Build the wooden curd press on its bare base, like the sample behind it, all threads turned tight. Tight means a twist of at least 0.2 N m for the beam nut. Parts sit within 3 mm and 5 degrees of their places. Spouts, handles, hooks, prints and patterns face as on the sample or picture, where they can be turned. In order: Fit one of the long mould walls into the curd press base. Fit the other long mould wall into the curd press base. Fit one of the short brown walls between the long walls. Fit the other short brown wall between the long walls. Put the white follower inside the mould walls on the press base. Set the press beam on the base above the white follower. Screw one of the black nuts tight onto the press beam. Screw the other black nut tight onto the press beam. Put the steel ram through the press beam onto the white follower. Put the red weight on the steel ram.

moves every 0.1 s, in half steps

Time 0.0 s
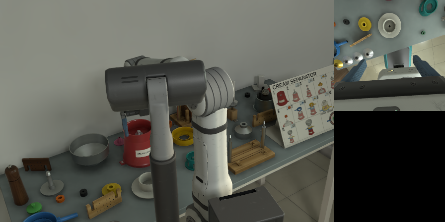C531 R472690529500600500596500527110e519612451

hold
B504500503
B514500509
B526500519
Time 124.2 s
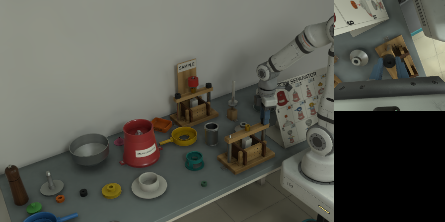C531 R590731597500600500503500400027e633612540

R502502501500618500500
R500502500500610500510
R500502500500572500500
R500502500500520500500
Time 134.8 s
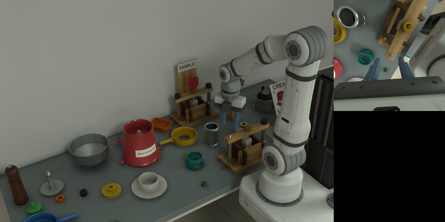C531 R551721577500600500587500451041e592612509

R452508500500486500500
R428512489500478500500
R416516473500472500500
R403518467500466500500
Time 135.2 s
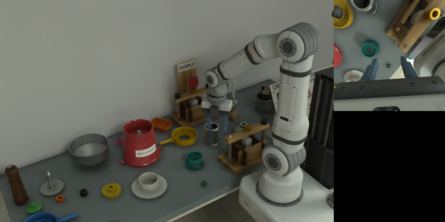C531 R536723574501600501594500466052e588612516

R394520471499464502500
R391520474499464502500
R393520474499464502500
R391520474499464502500
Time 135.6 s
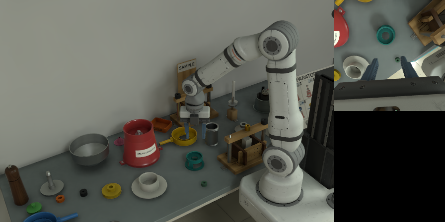C531 R514728568500600501600500491052e577613524

R390520476499464502500
R390520476500464500500
R390520476498464499500
R391520474498464501500
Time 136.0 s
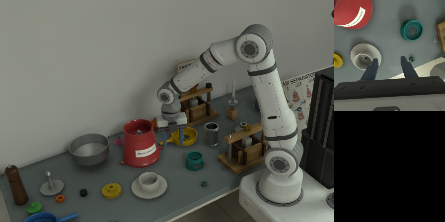C531 R494731564501600500599499513052e561617530

R391520474499464502500
R391520474499464502500
R390520476499466502500
R390520476499466502500
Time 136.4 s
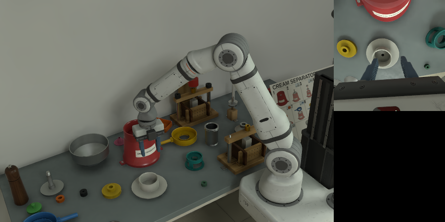C531 R469736558500600500592500540052e544623532

R392520476499464502500
R391520474500464500500
R390520476500464500500
R391520474499464502500
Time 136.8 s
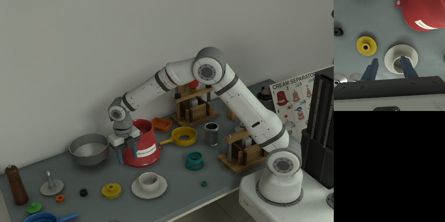C531 R447741553501600500578499562052e528634532

R393520474499466502500
R393520474499466502500
R391520474500464500500
R390520476500464500500
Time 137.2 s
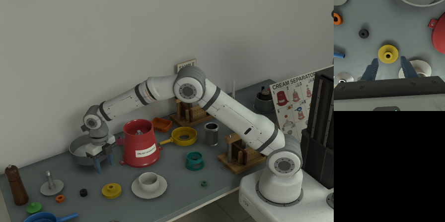C531 R425745547501600500560499580052e512648531

R392522476499466502500
R400530479499468502500
R412540480499472502500
R439546486499480502500
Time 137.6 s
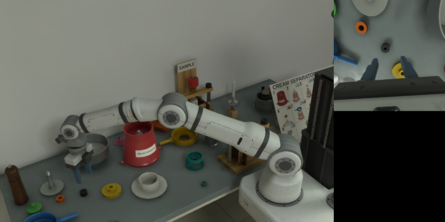C531 R408751543501600500544500590052e498671529

R467542492499490502500
R488524497
hold
hold
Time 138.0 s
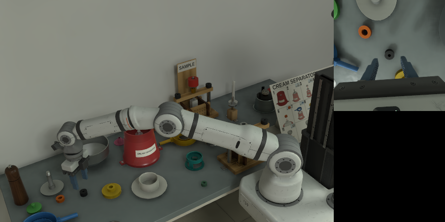C531 R404757542500600500539500592052e494679529

hold
hold
R502520501500498500500
R504540499
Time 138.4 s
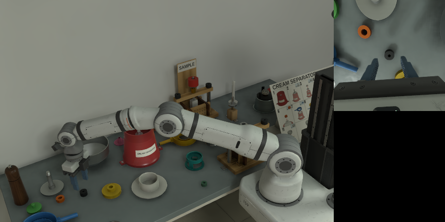C531 R404757542500600500539500592052e494679529

R504552499
R502546499
R500540500
R500532500
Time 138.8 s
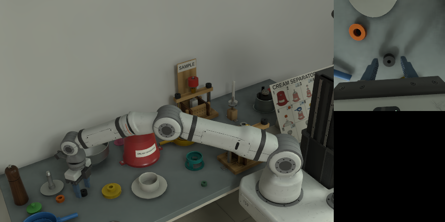C531 R404768542500600500539500592052e493683529

R500518500
hold
R500500500
R500500500500500500460
R500500500500500500460
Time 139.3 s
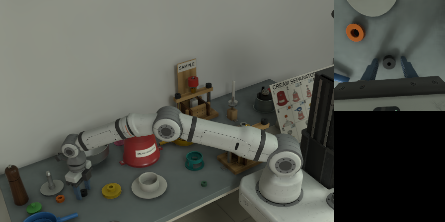C531 R404770542500600500539500592052e493684529

R500498500500500500460
hold
R500498500500500500460
R500500500500500500467
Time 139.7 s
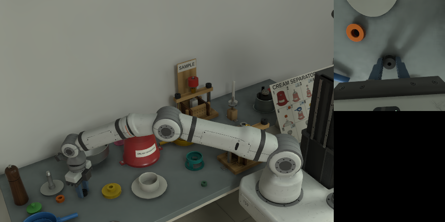C531 R404770542500600500539500592028e493684529

hold
hold
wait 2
R502476501
R502448501
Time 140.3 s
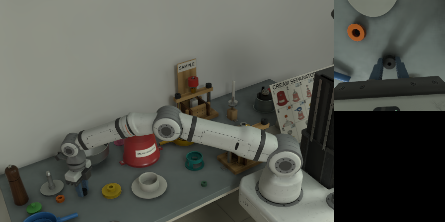C531 R404767542500600500539500592027e493683529

R508414502499498502500
R520402504500494500500
R549408510500484500500
R578428517500474500500
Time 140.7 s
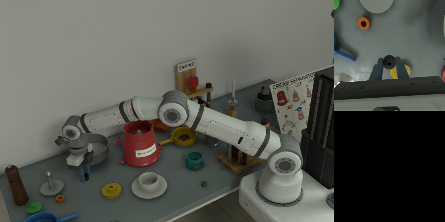C531 R409751543500600500534500594027e498669529

R599450523500468500500
R609466526501466498500
R613476525501464498500
R613478525501464498500
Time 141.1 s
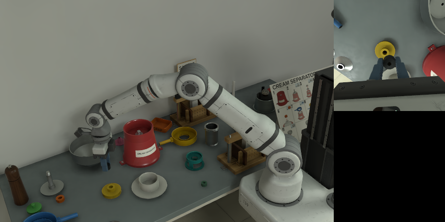C531 R433742548499600500507500600027e514646531

R613476525501464498500
R613478525501464498500
R613478525501464498500
R613476525499462498500
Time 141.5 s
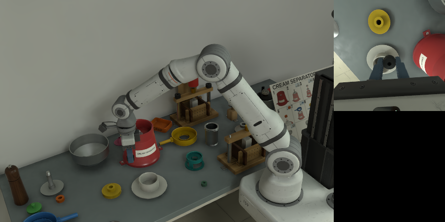C531 R456737554500600500482500598027e531631531

R611476527499462498500
R611476527501464498500
R612478525501464498500
R612476525500464500500
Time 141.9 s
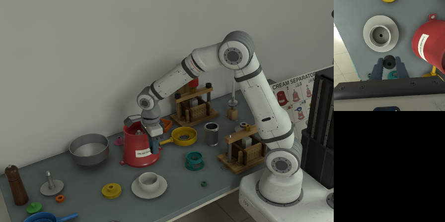C531 R478733559500600500457500590027e548622531

R612476525500464500500
R612476525501464498500
R612478525501464498500
R611478527501464498500
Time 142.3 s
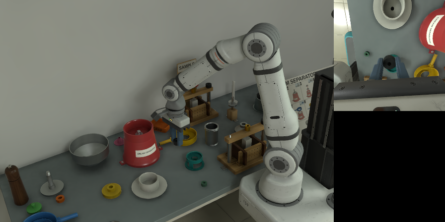C531 R501728564499600500435500576027e566615528

R613476527501464498500
R612476525501464498500
R612476525501464498500
R610476529501462498500
